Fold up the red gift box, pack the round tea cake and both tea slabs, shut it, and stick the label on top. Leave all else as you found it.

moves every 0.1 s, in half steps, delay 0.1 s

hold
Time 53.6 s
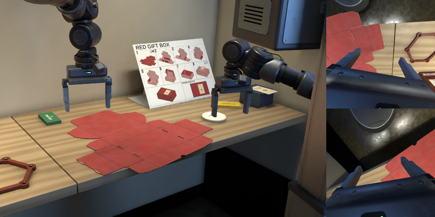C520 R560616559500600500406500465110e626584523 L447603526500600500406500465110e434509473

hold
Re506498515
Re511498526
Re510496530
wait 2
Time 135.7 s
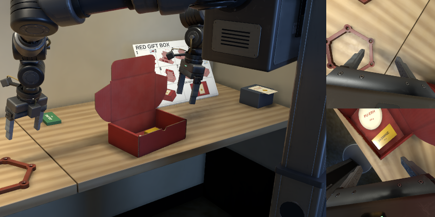C520 R523611583485599495468500595110e558517637 L396626530475595519560500580088e430525469

R499502504 L501502506 B530499457
R497506510498502500500 L498504512 B539498443
R499506510 B546497433
L501502508 B547497432
B547497434
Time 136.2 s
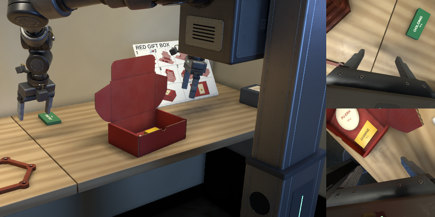C520 R528611607484599498489500599110e574517652 L393626581480595523575500566088e414526513

B540498443
L501496494 B532498454
B520499471
R501498496 L499496494
R499496494 L499496490
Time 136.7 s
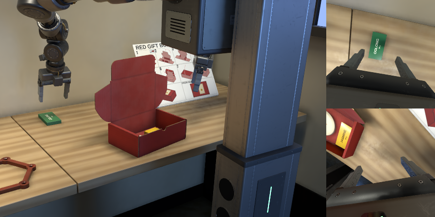C520 R535611622484599500502501600110e586517660 L397627616483595525584500555088e408525545

Re492492499
hold
hold
hold
L500500502
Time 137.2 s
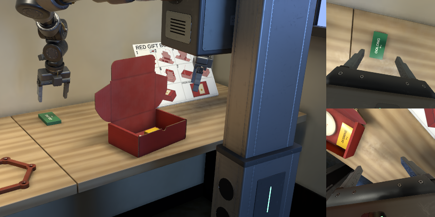C520 R534611621484599500502500600110e585516660 L396626614483595526584500555088e408525544

hold
hold
hold
hold
L480508516498498500500
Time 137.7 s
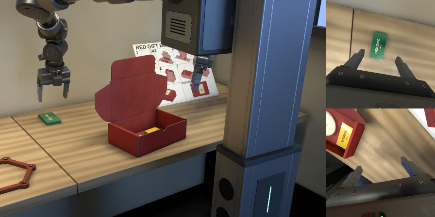C520 R534611621484599500502500600110e585516660 L396626614483595526584500555088e408525544

L461514525496496498500
L465512522
hold
L498500500
hold
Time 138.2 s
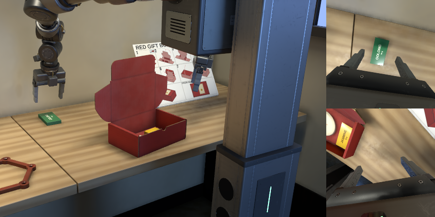C520 R534611621484599500502500600110e585516660 L391628617484596524583500556088e412528549

hold
hold
hold
L498502502
hold
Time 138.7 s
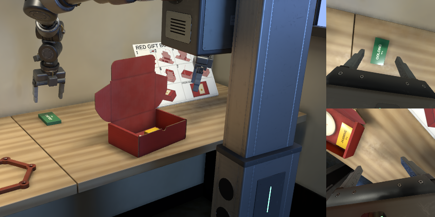C520 R534611621484599500502500600110e585516660 L391628617484596524583500556088e412528549

hold
hold
L500528502
L499556504
L501574504500502500500
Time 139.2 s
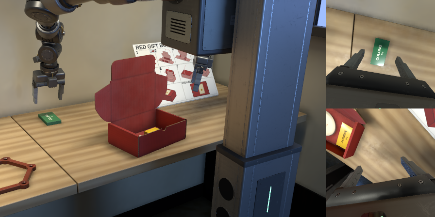C520 R534611621484599500502500600110e585516660 L391633618484596524583500556088e414532551

L499568504
L500560502
L500550500
L500538500
L500526500
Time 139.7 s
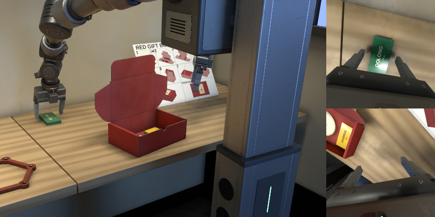C520 R534611621484599500502500600110e585516660 L391647618484596524583500556088e422543555

L500514500
hold
L500500500
L500500500500500500465
hold
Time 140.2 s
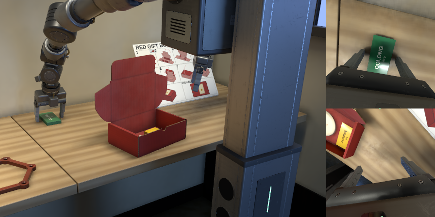C520 R534611621484599500502500600110e585516660 L391649618484596524583500556088e424545556

hold
hold
hold
hold
hold
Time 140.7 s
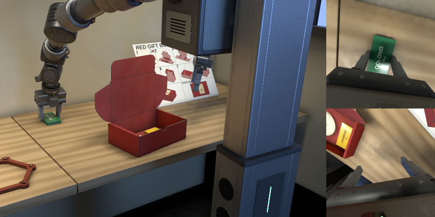C520 R534611621484599500502500600110e585516660 L391649618484596524583500556058e424545556

L500500500500500500494
hold
hold
hold
hold
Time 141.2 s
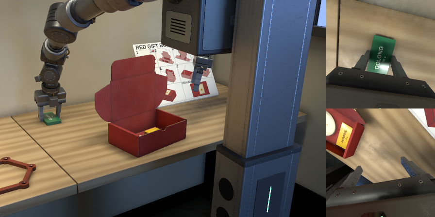C520 R534611621484599500502500600110e585516660 L391649618484596524583500556057e424545556

L500482498
L500462498
L498428500
L500408500
L500392502
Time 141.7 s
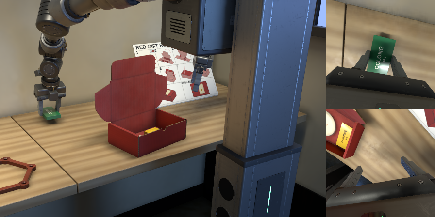C520 R534611621484599500502500600110e585516660 L390638618483596525583500556057e416535552

L505396495
L525420463
L548446427e445448423
L563464401e447462409
L565466397e456466414
